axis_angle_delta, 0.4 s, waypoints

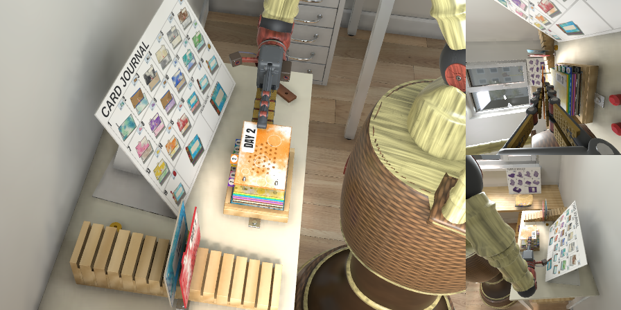R 386 102 911, -30 94 -16, 4 -15 -99, 2. Camera 99 953 1876, 24 -59 -77, -90 -43 5

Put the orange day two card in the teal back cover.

position: -0.1 0.0 -0.3; rotation: -0.84 -0.20 -0.51 0.1; gripper: 0.0
